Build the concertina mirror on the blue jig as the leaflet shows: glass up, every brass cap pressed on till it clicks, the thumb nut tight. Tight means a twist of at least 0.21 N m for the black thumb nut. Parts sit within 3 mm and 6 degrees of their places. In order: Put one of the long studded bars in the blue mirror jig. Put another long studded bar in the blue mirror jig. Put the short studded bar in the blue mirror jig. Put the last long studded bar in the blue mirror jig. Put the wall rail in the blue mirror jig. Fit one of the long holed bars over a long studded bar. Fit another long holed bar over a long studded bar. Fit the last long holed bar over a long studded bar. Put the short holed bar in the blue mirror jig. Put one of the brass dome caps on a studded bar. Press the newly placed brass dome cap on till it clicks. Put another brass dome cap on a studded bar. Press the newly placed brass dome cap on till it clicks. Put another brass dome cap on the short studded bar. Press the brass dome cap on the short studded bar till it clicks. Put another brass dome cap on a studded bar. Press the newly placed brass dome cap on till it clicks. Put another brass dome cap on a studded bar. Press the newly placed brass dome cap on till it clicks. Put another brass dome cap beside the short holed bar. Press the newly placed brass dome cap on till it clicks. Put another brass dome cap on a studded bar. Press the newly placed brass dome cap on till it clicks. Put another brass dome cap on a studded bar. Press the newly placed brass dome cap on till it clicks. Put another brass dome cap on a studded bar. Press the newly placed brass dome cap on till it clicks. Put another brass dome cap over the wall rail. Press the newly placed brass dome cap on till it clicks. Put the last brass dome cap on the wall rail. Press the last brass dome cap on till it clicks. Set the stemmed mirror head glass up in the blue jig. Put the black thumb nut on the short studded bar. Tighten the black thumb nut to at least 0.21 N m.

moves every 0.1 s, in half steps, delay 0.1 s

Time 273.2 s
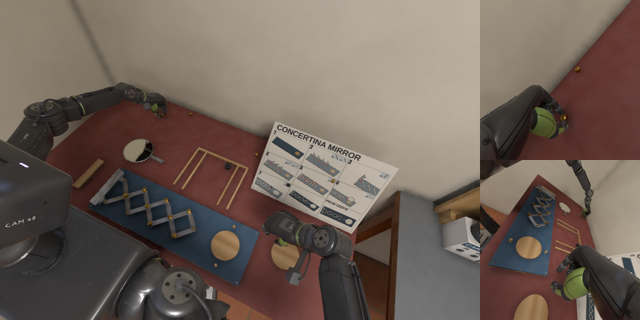C557 R535670293500600500429500570010t515529625i515564625m507543574r490540566l479539559e543609206 L416707450502600503432504426004t515468625i516442626m506457575r490460567l479461560e359636371

Li501508497m500500497r500500497
Lm500500497r500500497l501500497
Li501508497m500500497r500500497
Lm500500497r500500497l501499498
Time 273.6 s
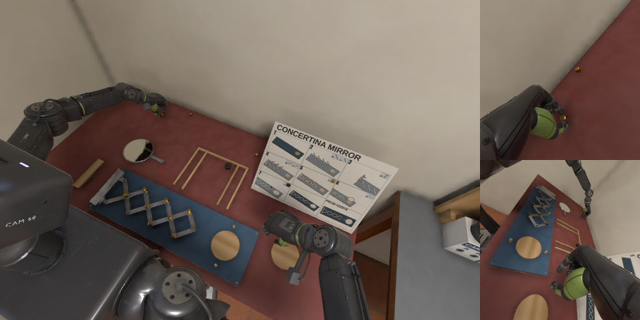C557 R535670293500600500429500570010t515529625i515564625m507543574r490540566l479539559e543609206 L416707450502600503432503426003t515468624i516443625m506456571r490460563l479461556e359637371

L498498499m500500497r500500497l500500498
L498494499
L499486497m500500497r500499497l500500498
L499470497
L498454495
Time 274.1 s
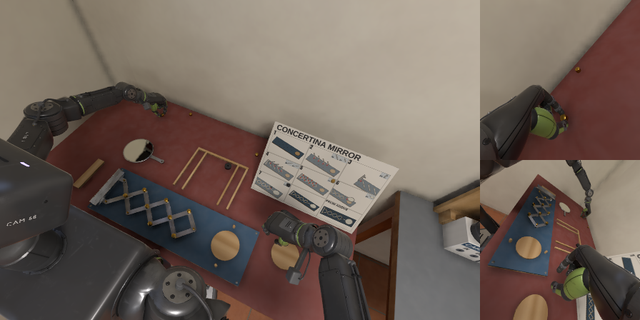C557 R535670293500600500429500570010t515529625i515564625m507543574r490540566l479539559e543609206 L416706449502600502432503426003t515468624i516443625m506456567r490460559l479460554e358636371

L496438486500508500500t501490497m500500497r500499498l500499498
L495428471500518500500
L494438449500528500500
L495454428498534499500m500499498r499499499l500499499
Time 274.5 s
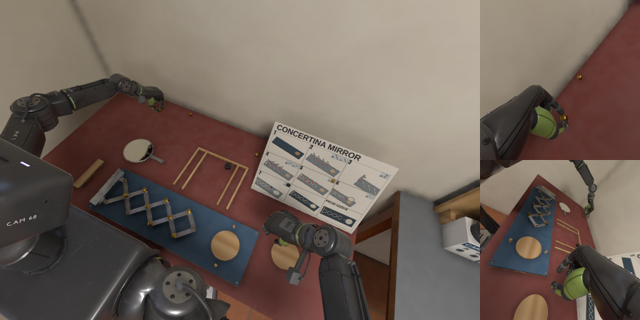C557 R535670293500600500429500570010t515529625i515564625m507543574r490540566l479539559e543609206 L416695447502600503428504431003t515467624i516442625m506456564r490459557l478459552e353630370

L493474415498536499500e443484476
L493488409500536500500
L494498407498538499500
L494500407498538499500
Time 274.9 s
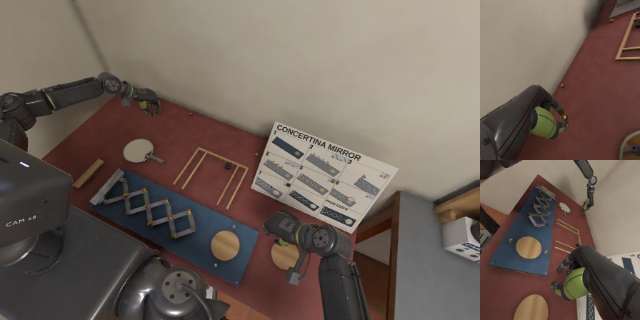C557 R535670293500600500429500570010t515529625i515564625m507543574r490540566l479539559e543609206 L415688430503600502413504451004t515467624i516442625m506455562r490458556l478458551e340627365

L494500407498538499500
L494498407498538499500
L494500407498538499500
L494500407498536499500e473494480
